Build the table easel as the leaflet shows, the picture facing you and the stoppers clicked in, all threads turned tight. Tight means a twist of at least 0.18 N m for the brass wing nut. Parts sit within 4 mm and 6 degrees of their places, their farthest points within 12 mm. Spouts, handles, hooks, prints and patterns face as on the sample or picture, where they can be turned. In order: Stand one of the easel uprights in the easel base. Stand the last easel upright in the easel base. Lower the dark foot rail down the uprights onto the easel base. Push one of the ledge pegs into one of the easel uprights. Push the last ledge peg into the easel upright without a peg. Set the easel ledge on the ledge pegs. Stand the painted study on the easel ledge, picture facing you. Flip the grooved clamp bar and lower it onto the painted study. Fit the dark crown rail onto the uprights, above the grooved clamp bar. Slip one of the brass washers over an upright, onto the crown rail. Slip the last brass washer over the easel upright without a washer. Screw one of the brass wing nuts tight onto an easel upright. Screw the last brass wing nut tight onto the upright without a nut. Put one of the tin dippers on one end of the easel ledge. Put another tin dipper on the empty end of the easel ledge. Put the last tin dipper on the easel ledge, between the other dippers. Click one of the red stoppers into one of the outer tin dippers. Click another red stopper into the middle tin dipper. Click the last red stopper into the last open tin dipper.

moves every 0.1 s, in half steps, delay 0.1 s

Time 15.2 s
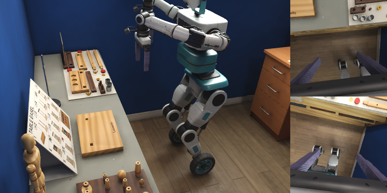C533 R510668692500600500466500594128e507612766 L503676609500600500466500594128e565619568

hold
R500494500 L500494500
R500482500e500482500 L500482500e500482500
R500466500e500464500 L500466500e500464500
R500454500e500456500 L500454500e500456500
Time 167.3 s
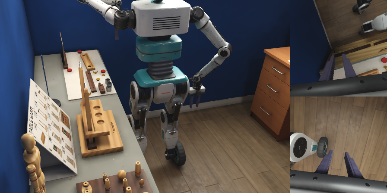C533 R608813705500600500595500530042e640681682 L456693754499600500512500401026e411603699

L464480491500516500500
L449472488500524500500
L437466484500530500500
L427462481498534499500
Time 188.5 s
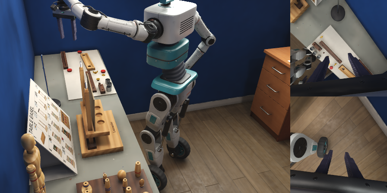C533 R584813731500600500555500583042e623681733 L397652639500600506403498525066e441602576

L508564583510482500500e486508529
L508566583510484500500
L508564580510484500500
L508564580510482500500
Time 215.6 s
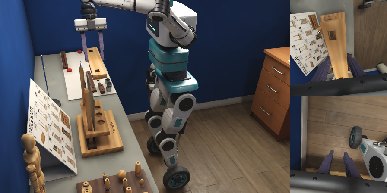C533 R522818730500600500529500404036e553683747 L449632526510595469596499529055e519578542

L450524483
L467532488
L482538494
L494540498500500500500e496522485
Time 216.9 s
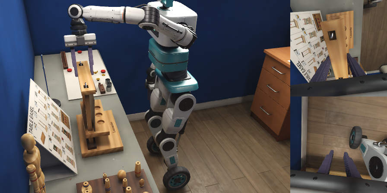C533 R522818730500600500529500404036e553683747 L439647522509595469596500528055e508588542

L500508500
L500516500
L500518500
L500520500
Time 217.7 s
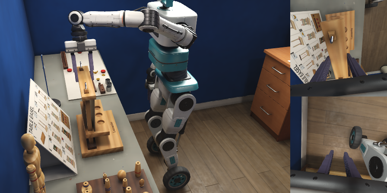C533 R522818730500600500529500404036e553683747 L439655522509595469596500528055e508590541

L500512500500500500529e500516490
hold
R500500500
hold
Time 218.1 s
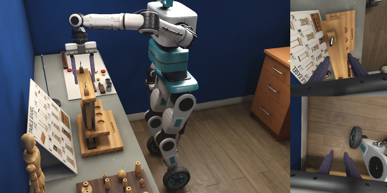C533 R522818730500600500529500404036e553684747 L439657522509595469596500528063e508593539

hold
hold
L500500500502500501500
L500504500502500504500
L498506499505500506500
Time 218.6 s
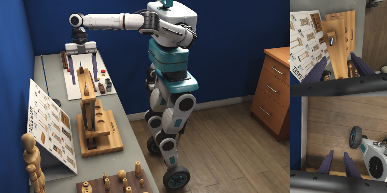C533 R522818730500600500529500404036e553684747 L439657522509595469596500528084e508593539

L497512498511502513500
L497516498515504521500
L497520498518504526500
L495522496520504530500
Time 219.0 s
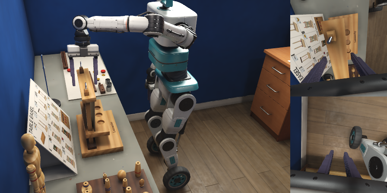C533 R522818730500600500529500404036e553684747 L439659522499597476596508527084e515593533

L492524497519504531500
L494524498515504531500
L494522498506504529500
L494518498501502526500
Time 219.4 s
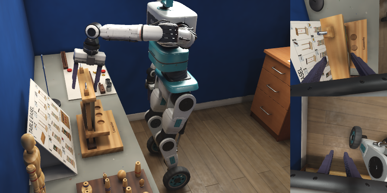C533 R522818730500600500529500404036e553684747 L438664521478597488593524527084e529599522

L496512499499502519500
L496508499499500512500
hold
L500502500
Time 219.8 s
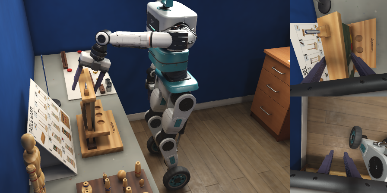C533 R522818730500600500529500404036e553684747 L436667521461591489588540525084e537603518

hold
L500500500500500500479
L500500500
hold
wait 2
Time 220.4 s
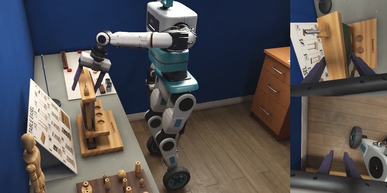C533 R522818730500600500529500404036e553684747 L436668521461591489588541526083e537603518

hold
hold
hold
L500500500500500500521
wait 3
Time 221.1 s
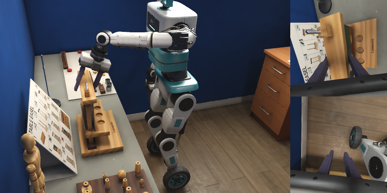C533 R522818730500600500529500404036e553684747 L436668521461591489588541526063e537603518

hold
hold
L500498500500500497500
L503494500501500496500
L504484501503500490500
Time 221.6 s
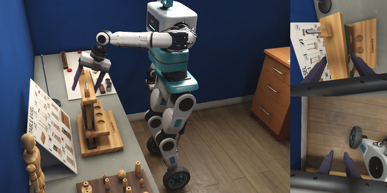C533 R522818730500600500529500404036e553684747 L437668521462592489588540526084e537603518

L506472502504500481500
L508458503506500475500
L509444504509500474500
L509434512507500478500
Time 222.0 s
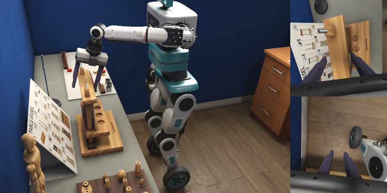C533 R522818730500600500529500404036e553684747 L438661521474596492592527527084e530599521

L505426524505500484500
L499422539506500489460
L495424554505500494460
L492432568505500496460e477462538
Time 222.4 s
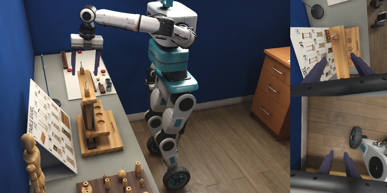C533 R522818730500600500529500404036e553684747 L439645527487599498595513528084e522593529

L489444579506500499500
L488462588506500499500
L486480597507500500500
L484492603507500500500
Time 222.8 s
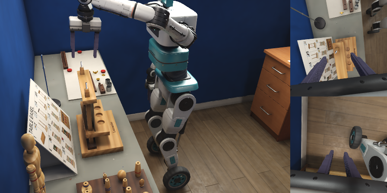C533 R522818730500600500529500404036e553683747 L437633544488599502595511528084e517586537

L483498604507500500500
L483500607507500500500
L483500607506500499477
L483500607506500499500
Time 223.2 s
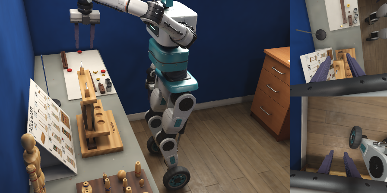C533 R522818730500600500529500404036e553683747 L433632567488599506595509529045e511583544

L483500607507500500500
L484500605507500500500e472492551
L484500605507500500500e473492557
L484504603507500500500
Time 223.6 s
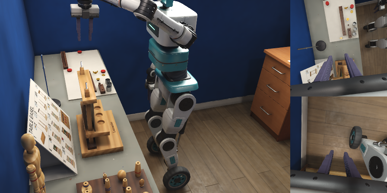C533 R522818730500600500529500404036e553684747 L429632591489599511595508529043e504582555

L486514597507500500500
L487532585507500500500
L489554572507500500500
L492574558507500500500
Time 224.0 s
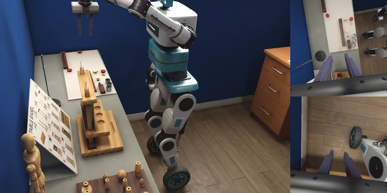C533 R522818730500600500529500404036e553684747 L426635612489598515595506530043e498583566

L492588548507500500500
L492594544507500500500
L494596545506500499500
L494596545506500499500
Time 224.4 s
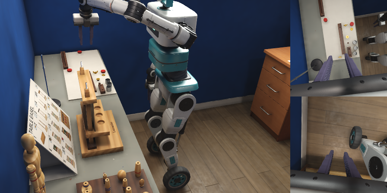C533 R522818730500600500529500404036e553684747 L424654624489597520595504530043e492590567

L492594544506500502500
L492594544506500502500
L494594545507500500500
L494596545507500500500
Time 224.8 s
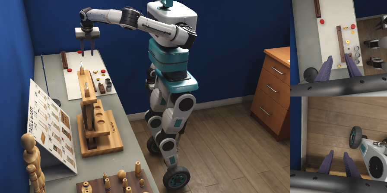C533 R522818730500600500529500404036e553684747 L422675634489596524595503530043e487600570

L492596544507500500500
L492594544
L494594545504500501500
L494590542507500500500
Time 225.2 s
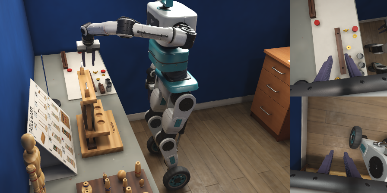C533 R522818730500600500529500404036e553684747 L421697644490595528595501530043e482613577

L493580537
L496560529504500501500
L497538520
L497520508
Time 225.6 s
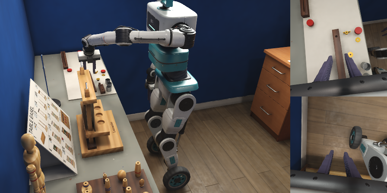C533 R522818730500600500529500404036e553684747 L420714653491594532595499530043e480626584

L499508504
L500502500
hold
hold
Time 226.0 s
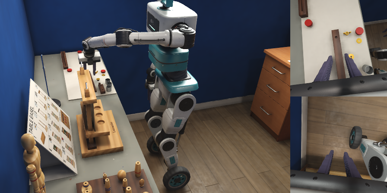C533 R522818730500600500529500404036e553684747 L419717654490594533595500530043e480628586

L498504499
L498512499
L500524500
L500530500
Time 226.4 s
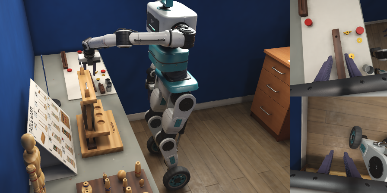C533 R522818730500600500529500404036e553684747 L419718654490594533595500530043e480629586

L500534500
L500534500
L500524500
L500514500
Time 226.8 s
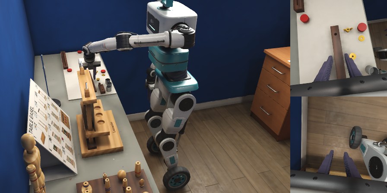C533 R522818730500600500529500404036e553684747 L419726654490594533595500530043e480634588

L500506500
hold
L498500499499498502460
L500500500500498500460
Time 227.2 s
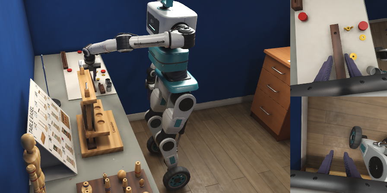C533 R522818730500600500529500404036e553684747 L419728654490594533595500530043e480635588

L500500500500500500460
hold
hold
L500500500500500500490
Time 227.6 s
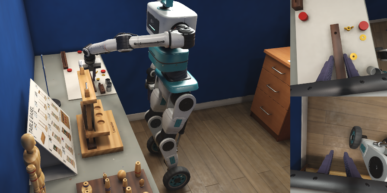C533 R522818730500600500529500404036e553684747 L419728654489594532595500531031e480635588

L500498500500500500490
L500494500500500500490
L500486500
L501472498
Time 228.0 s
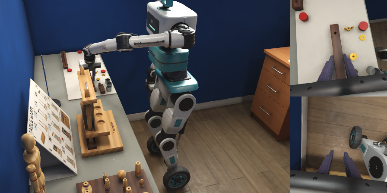C533 R522818730500600500529500404036e553684747 L419727654489594532595500531031e480635588

L501460496500504500500
L507454488500510500500
L511452478500516500500
L517458467501524498500
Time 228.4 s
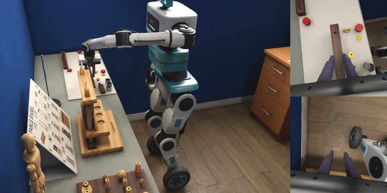C533 R522818730500600500529500404036e553684747 L420718652491594533597501526031e480629585

L521464458501532498500
L523466455500536500500
L524466453500536500500
L524468453500536500500
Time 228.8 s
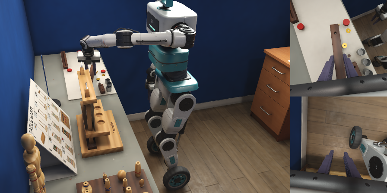C533 R522818730500600500529500404036e553684747 L425710642499594534600501501031e481625575

L523468452500536497500
L523468452500536497500
L521466451500536500500
L524468451500536500500
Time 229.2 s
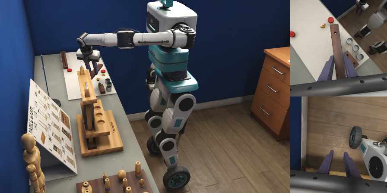C533 R522818730500600500529500404036e553684747 L429703633508594534597500477031e483622567

L524468451500536500500
L524468451498536499500
L523466452498536499500
L523466452500536500500
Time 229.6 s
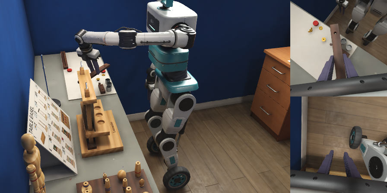C533 R522818730500600500529500404036e553684747 L435695621518594529585500448031e485619561

L522468449500536500500
L522468449500536500500
L522468449498538499500
L522468449498538499500
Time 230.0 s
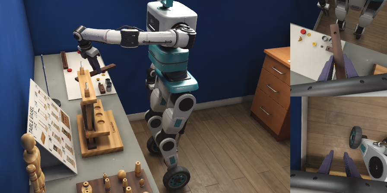C533 R522818730500600500529500404036e553684747 L440689611524594524570501429031e488616556

L522468449500536500500
L522466449500536500500e512476484
L521466448500536500500
L521468451498536499500
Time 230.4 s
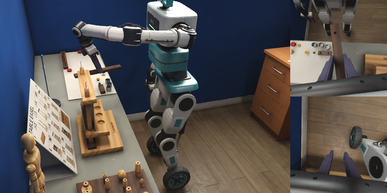C533 R522818730500600500529500404036e553683747 L445680598530594515544501410031e490612552

L522468449498536499500
L521466448498536499500
L521466448500536500500
L520468450500536500500
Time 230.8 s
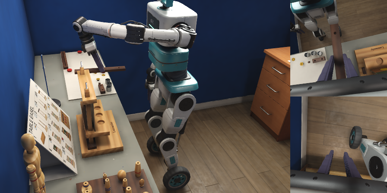C533 R522818730500600500529500404036e553683747 L450673587533594506517500401031e494608548

L520466450500536500500
L520466450500536497500e522470487
L518468449498536499500e526454492
L518468449500536500500e530454490
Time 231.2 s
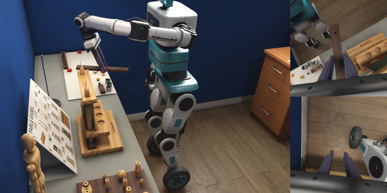C533 R522818730500600500529500404036e553683747 L455666576534594496489500401031e498603544

L520466450500536500500e531458488
L519466447498536499500e531464488
L518466449498536499500e531474485
L518466449500536500500e533476482
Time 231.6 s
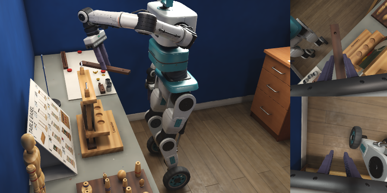C533 R522818730500600500529500404036e553683747 L459659564531594487462500408031e505594542

L518468449500536500500e536470485
L518468451500536500500e536474485
L518466451498536499500
L517466450498536499500
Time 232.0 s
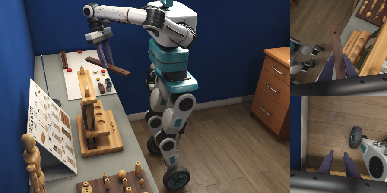C533 R522818730500600500529500404036e553683747 L463651553526594479438500422031e513588538

L515468449500536500500e542478484
L517468450500536500500e545476486
L518466451500536500500
L517466450498536499500
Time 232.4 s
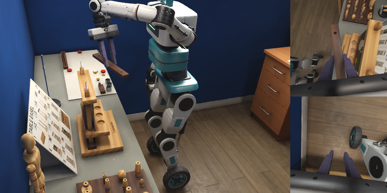C533 R522818730500600500529500404036e553683747 L467644542519594472418500442031e523584533

L517466450498534499500
L515470456500532500500
L512476464501528498500
L509482474498518499500
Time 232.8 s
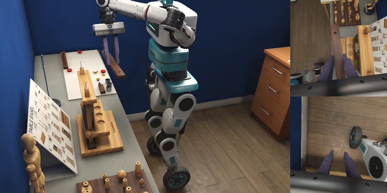C533 R522818730500600500529500404036e553684747 L471637532511594468406499465031e532585528

L503490485498510499500
L500494493500506500500
hold
hold
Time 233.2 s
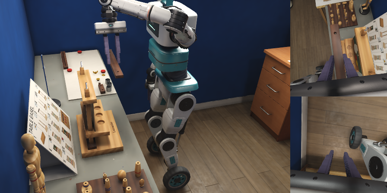C533 R522818730500600500529500404036e553683747 L471635528509594467404500473031e535586526

hold
hold
hold
L499500502
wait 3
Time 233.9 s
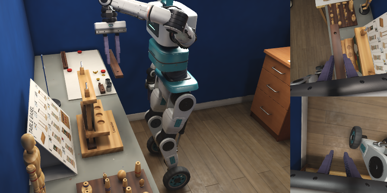C533 R522818730500600500529500404036e553683747 L471635529509594467404500473031e535586527

L496500499
L488500496
L477500491
L468502486
L457502484
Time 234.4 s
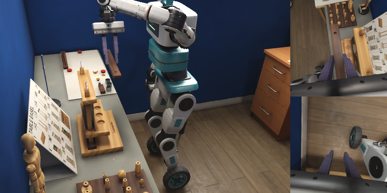C533 R522818730500600500529500404036e553683747 L468635528509594468404500472031e533586527

L453502480
L450502480e463496523
L450502480499500502500
L451500482
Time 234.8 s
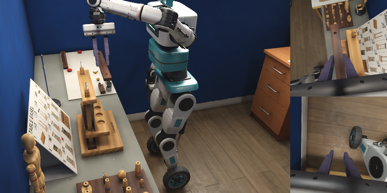C533 R522818730500600500529500404036e553684747 L458636523510594468404500472031e525586531

L450502480
L450502480
L454504481
L460506483
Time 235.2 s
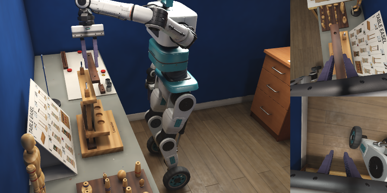C533 R522818730500600500529500404036e553684747 L447636519510594468404500472031e515587537

L469508487
L480514493
L491520496
L497524498
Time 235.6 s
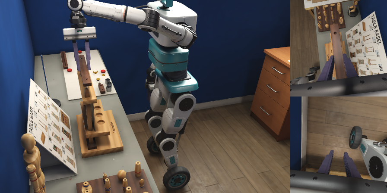C533 R522818730500600500529500404036e553684747 L440639516509594467404500472031e508590541

L500526500
L500526500
L501522498
L500516500
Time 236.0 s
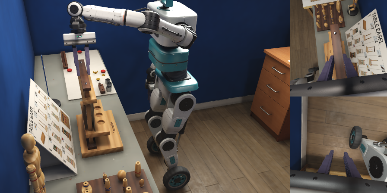C533 R522818730500600500529500404036e553684747 L440644516509594467404500472031e508592539

L500510500
hold
L500504500
hold
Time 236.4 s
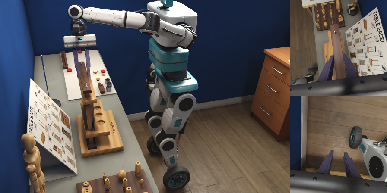C533 R522818730500600500529500404036e553683747 L440646516509594467404499472031e509593539

hold
L498504499
L497502500
L496500499
L496500499500500500512
hold
